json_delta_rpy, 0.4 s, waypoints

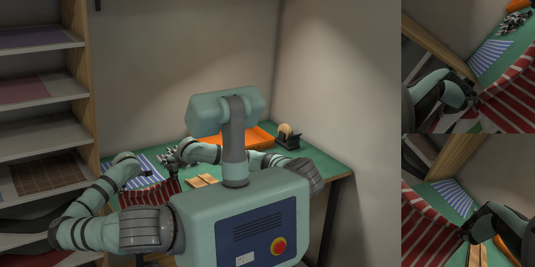R 594 -84 132, 15 0 -99, 99 0 15, 0, tips 13 25 104, 16 36 103, 3 36 103. L 594 117 130, 14 0 -99, -99 1 -14, 0, tips 13 -27 104, 18 -37 104, 4 -37 104. Base. Camera -705 539 1013, 78 -44 -44, -48 -87 2

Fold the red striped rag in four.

{"right": {"position": {"x": 20.4, "y": -0.4, "z": -19.1}, "rotation": {"roll": -0.2, "pitch": 1.8, "yaw": 0.0}, "thumb": {"thumb_x": 1.1, "thumb_y": 14.3, "thumb_z": -4.2}, "index": {"index_x": 0.4, "index_y": -6.9, "index_z": -3.3}, "middle": {"middle_x": 0.7, "middle_y": -0.9, "middle_z": -0.7}}, "left": {"position": {"x": 20.5, "y": 0.0, "z": -18.6}, "rotation": {"roll": -0.1, "pitch": 1.7, "yaw": -0.1}, "thumb": {"thumb_x": 1.4, "thumb_y": -14.6, "thumb_z": -4.4}, "index": {"index_x": -1.7, "index_y": 8.1, "index_z": -4.1}, "middle": {"middle_x": 0.3, "middle_y": 2.0, "middle_z": -0.8}}, "base": {"forward": -0.2, "left": 0.2, "turn_left": 0.0}}
